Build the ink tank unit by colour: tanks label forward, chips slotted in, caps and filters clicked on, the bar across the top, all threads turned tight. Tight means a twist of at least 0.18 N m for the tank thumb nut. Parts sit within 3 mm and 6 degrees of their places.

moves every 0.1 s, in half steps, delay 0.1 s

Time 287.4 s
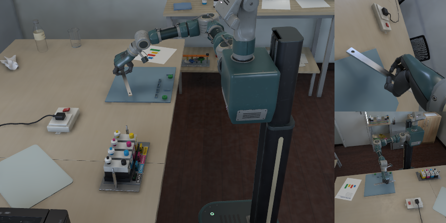C534 R434725665488593534407501463005t518531607i519560609m507544565r490540558l479541553e543666666

R511470399497446499500r499501499l500501499
R511478399497446499500m500501499
R511482399499444498500
R511486399500444500500r500502499
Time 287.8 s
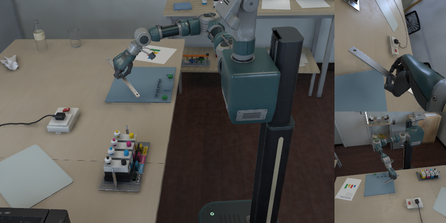C534 R436718644476593526429501430006t518531607i518560609m507545563r490541557l478542551e543666666

R511490399498446501500
R511494399499446498500e462506494
R511496402499446498500e455506489
R509494403500446500500e448508486
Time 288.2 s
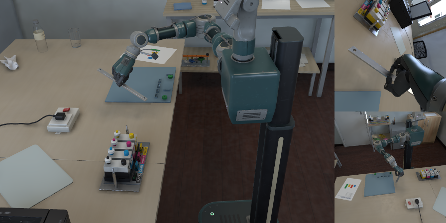C534 R437716620467594513467501406006t518531607i518560609m507545563r490543556l478542551e534668664

R511498402499446498500e443512482
R511498402499446498500e436512477
R511498402499446498500
R511498402500446500500
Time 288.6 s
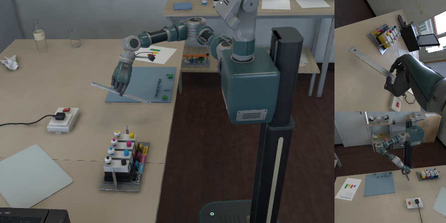C534 R439716599466594499506501400006t518531607i518560609m507545563r490543556l478542551e521670659

R509498403500446500500
R508498401500446500500
R508498401499446498500e421508446
R508498401499446498500
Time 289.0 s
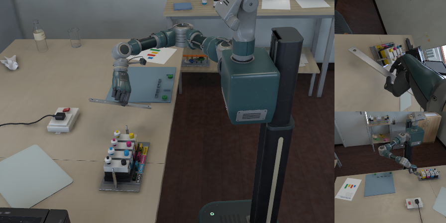C534 R440716577469594485545501411006t518531607i518560609m507545563r490543556l478542551e505673650

R509498403500446500500
R509500403500446500500
R508498401500446500500
R507498399500446500500e427500404
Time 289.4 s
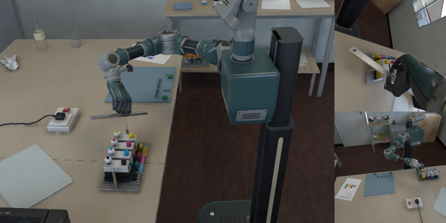C534 R442716559477594476573500431006t518531607i518560609m507545563r490543556l478542551e493675638

R507498399501446502500e433494398
R507500404501448502500e441498393
R507504408501450502500e452502392
R505510421500458500500t499509494e465504402
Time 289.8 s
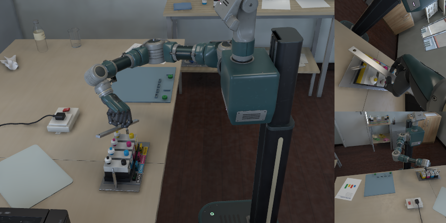C534 R443716535489594468595500469006t518531607i518560609m507545563r490543556l478542551e476675612

R505518437502468499500e476506417
R503524466501482502500e486506451
R502526487
R502518499
